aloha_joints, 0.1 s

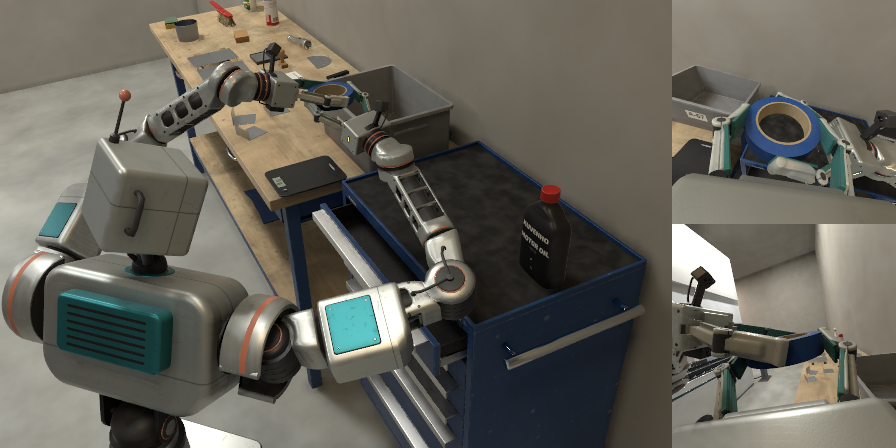R joints -45 119 95 100 10 16 -91, 727 -196 1289, 52 79 32, 83 -55 1, 110. L joints 147 -5 -67 62 -132 74 17, 727 -202 1294, 72 -59 -35, -63 -77 0, 108. Torso joints 113. Camera -639 -811 1943, 75 34 -57, 37 -93 -8
[2.566, -0.086, -1.175, 1.079, -2.303, 1.286, 0.303, 0.75, -0.779, 2.078, 1.665, 1.750, 0.177, 0.280, -1.584, 0.76, 0.113]

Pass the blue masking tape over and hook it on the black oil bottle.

[2.566, -0.087, -1.175, 1.079, -2.303, 1.286, 0.303, 1.00, -0.779, 2.079, 1.665, 1.751, 0.178, 0.277, -1.584, 0.69, 0.113]
